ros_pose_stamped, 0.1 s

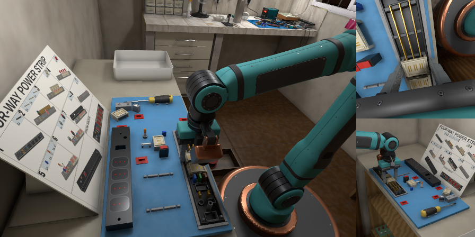R 477 60 40, 0 0 -100, -99 -11 0, 57. Camera 601 490 514, -12 -78 -61, -99 9 9
pose: {position: {x: 0.4770, y: 0.0599, z: 0.0399}, orientation: {x: 0.746, y: -0.666, z: 0.000, w: 0.001}}
gripper: {position: 0.0570}

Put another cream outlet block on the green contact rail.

pose: {position: {x: 0.4820, y: 0.0548, z: 0.0627}, orientation: {x: 0.752, y: -0.660, z: 0.000, w: 0.002}}
